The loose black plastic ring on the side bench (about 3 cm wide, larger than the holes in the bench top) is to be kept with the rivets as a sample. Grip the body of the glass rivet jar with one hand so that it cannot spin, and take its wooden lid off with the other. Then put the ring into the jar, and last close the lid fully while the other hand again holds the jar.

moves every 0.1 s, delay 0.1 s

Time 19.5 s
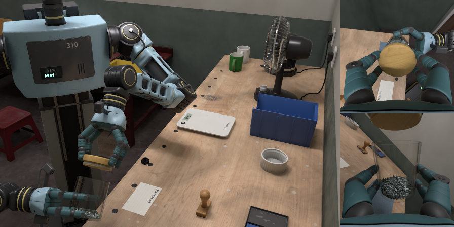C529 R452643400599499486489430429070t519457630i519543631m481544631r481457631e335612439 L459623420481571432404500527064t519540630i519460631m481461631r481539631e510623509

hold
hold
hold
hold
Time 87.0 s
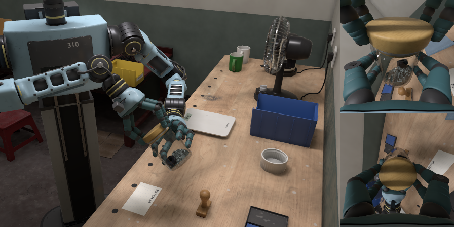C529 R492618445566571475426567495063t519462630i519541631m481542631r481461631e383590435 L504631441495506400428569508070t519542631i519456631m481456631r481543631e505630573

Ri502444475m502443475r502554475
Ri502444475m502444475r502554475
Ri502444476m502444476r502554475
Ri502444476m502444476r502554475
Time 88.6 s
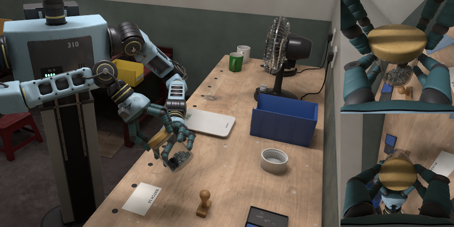C529 R495621444566571475426567495063t519462630i519541631m481542631r481462631e385591437 L505633441495507400428569508070t518543631i519456631m481456631r481543631e505630573

R496499502
R494496503 L494493502
R493495503
R495496502
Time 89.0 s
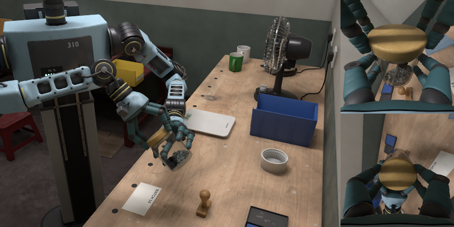C529 R494620445566570475426567495063t519462630i519541631m481542631r481461631e385591436 L504632441495506400428569508070t518543631i519457631m481456631r481543631e505630573

R496497502
hold
hold
hold
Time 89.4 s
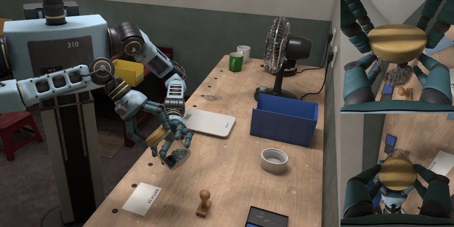C529 R493620445566571475426567495063t519462630i519541631m481542631r481461631e384591436 L503631441495506400429570508070t518543631i519457631m481456631r481543631e505631573

hold
hold
hold
hold
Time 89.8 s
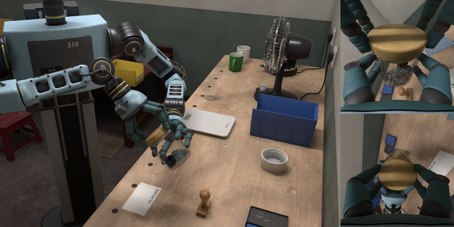C529 R493620445566570475426567495063t519462630i519541631m481542631r481461631e384591436 L503631441495506400429570508070t518543631i519457631m481456631r481543631e505631573

R498499501
hold
hold
hold
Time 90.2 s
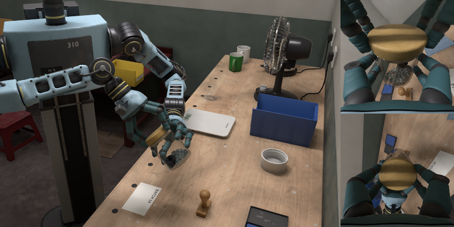C529 R493620445566570475426567495063t519462630i519541631m481542631r481461631e384591436 L503631441495506400429570508070t518543631i519457631m481456631r481543631e505631573

R498499501
hold
hold
hold
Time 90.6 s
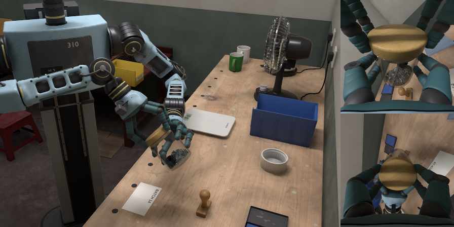C529 R493620445566571475426567495063t519462630i519541631m481542631r481461631e384591436 L503631441495506400429570508070t518543631i519457631m481456631r481543631e505631573

Rt499530492i500453484m500452484r500546483
Rt500512499i500480498m500480498r500519498
Rt500499500i500501500m500501500r500499500
Rt500497500i500503500m500503500r500497500
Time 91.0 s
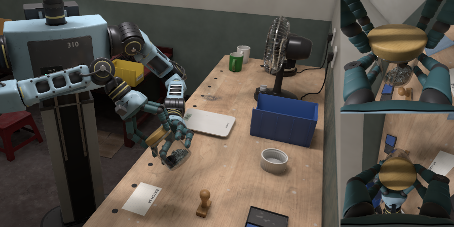C529 R493620445566571475426567495064t520461630i519541631m481542631r481461631e384591436 L503631441495506400429570508070t518543631i519457631m481456631r481543631e505631573

Rt500496500i500505500m500505500r500496500
Rt499485500i500514500m500514500r500486500
Rt499484500i500515500m500514500r500484500
Rt499489500i500508500m500507500r500489500
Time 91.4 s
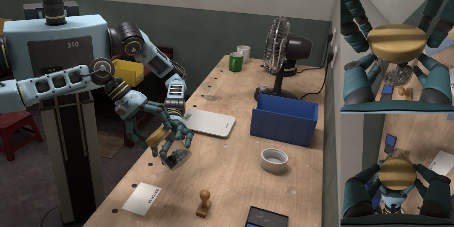C529 R493620445566571475426567495076t520455631i519547631m481547631r481455631e384591436 L503631441495506400428569508070t518543631i519456631m481456631r481543631e505631573

Rt499498500i500501499r500496499
Ri500498500r500501500
hold
R496497502r500501500
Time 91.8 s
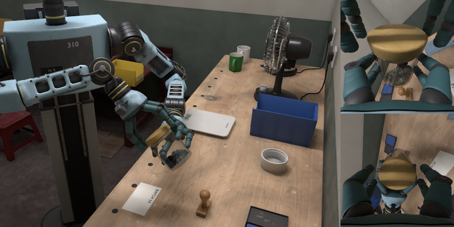C529 R493620445566571475426568495093t518445631i519555631m481555631r481445631e384591436 L503631441495506400428569508070t518543631i519456631m481456631r481543631e505631573

R493494504
R488488506
R483483507 L499498501
R478478509 L502498501499499501500
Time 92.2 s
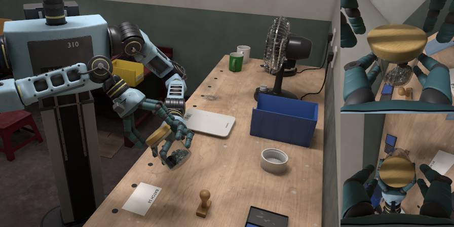C529 R491618446566570475426568495093t518445631i519554631m481554631r481446631e383590435 L503631441495506400428569508070t518543631i519456631m481456631r481543631e505631573

R475474511 L507498501500497502500
R475475511 L517499501500494505500
R477477510500500501500 L528499502500491508500
R483482508 L539499502499488512500
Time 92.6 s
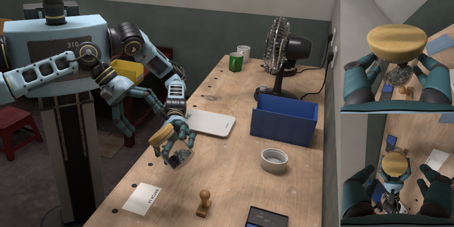C529 R483610449567570475427568495093t518445631i519554631m481554631r481446631e378587433 L506631441498506400426567505070t518543631i519456631m481456631r481543631e504631573

R488488505 L547500503499486514500
R493493503 L551500503500485516500
L552500503500484516500
L552500503500484516500
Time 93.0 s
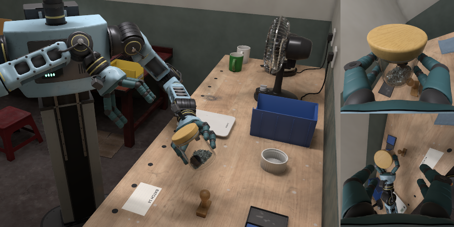C529 R479605451566571475426567495093t518445631i519554631m481554631r481446631e375584432 L523632442513506401416554492070t518543631i519456631m481456631r481543631e500635571

L551501503499484516500
L551506503499484516500
L550512503500484516500
L549521502500485515500
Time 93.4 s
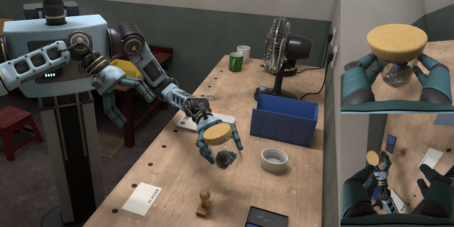C529 R478604451566571475426567495093t518445631i519554631m481554631r481446631e375584432 L543633443530509405410535475070t518543631i519456631m481456631r481543631e495642564

L548529502500485515500
L548535502500486515500
L547538503500486515500
L545539503500486514500
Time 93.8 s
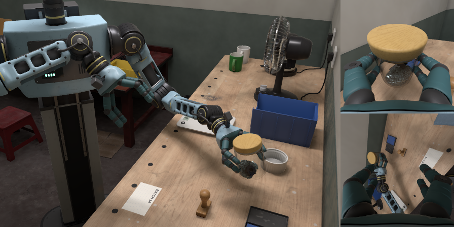C529 R479604451566571475426567495093t518445631i519554631m481554631r481446631e375584432 L561643444544516412411518459070t518543631i519456631m481456631r481543631e493645555

L541539503500487513500
L533537502500489510500
L524534502500492507500
L513527502501495504500
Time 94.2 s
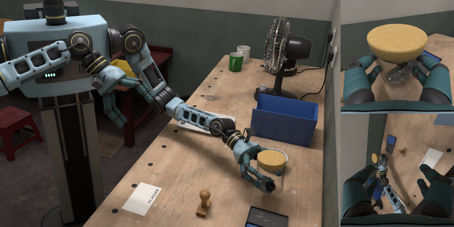C529 R479605451566571475426567495093t518445631i519554631m481554631r481446631e375584432 L577658445554524419416503445070t518543631i519456631m481456631r481543631e495645546

L506520502
L500512501500499501500
L499506501
hold
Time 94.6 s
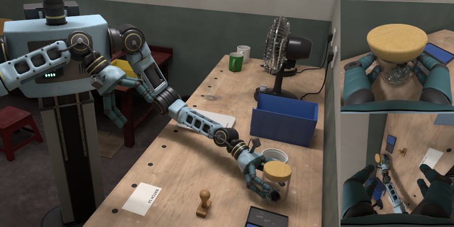C529 R479604451566571475426567495093t518445631i519554631m481554631r481446631e375584432 L581667445556526422419500442070t518543631i519456631m481456631r481543631e497644543

hold
hold
hold
hold
